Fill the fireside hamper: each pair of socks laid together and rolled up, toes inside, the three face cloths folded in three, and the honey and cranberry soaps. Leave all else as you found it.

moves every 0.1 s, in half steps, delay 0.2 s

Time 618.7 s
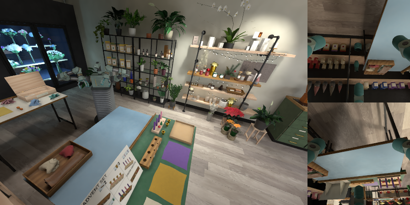C531 R271676628535589471589477538110t500437647i555532647m446532647e187651643 L338667636486588454596524516109t500563647i554469647m446469647e406637694

B489564569
B488567573
B487570576
B487572578
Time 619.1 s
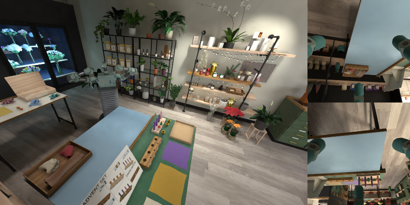C531 R313676636540589478581477554110t500437647i555532647m446532647e227651636 L377667656494588452592524532109t500563647i554469647m446469647e434637725

B487574580
B486574580
B486574580
B486573579
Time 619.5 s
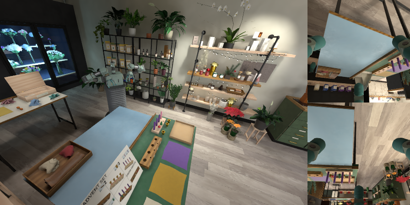C531 R362676656543589487567477570110t500437647i555532647m446532647e278651638 L420667690505588452582524552109t500563647i554469647m446469647e460637770

B487571578
B488568575
B488565571
B489562566
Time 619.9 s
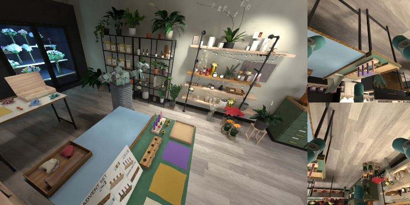C531 R406676689545589497550477584110t500437647i555532647m446532647e328651651 L455667735515587454569524569109t500563647i554469647m446469647e476637821

B490558562
B492552556
B493546550
B494540543
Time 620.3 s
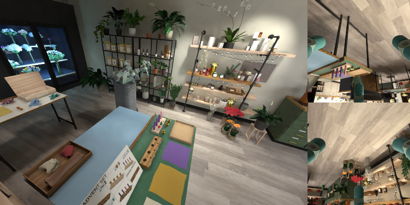C531 R437676723545589506533477592110t500437647i555532647m446532647e368651671 L476667778524587458554524581109t500563647i554469647m446469647e480637866

B495534537
B496527529
B497519521
B498512513
